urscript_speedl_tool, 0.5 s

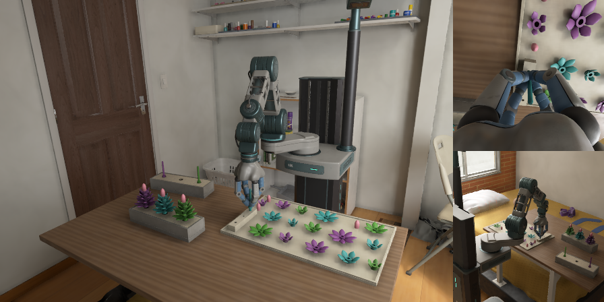R 63 532 1073, 0 100 0, 35 0 -94, 3, tips 0 -8 158, 10 0 158, 0 13 158, -11 0 158. Base. Camera 601, -1 30 95, 100 4 0

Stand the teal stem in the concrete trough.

speedl(in_tool([-0.006, -0.014, -0.092, 0.00, 0.00, 0.00]), a=5)
rq_move(255)
set_thumb([0.000, 0.000, 0.000])
set_index([0.000, 0.000, 0.000])
set_middle([0.000, 0.000, 0.000])
set_ring([0.000, 0.000, 0.000])
set_base([0.000, 0.000, 0.000])
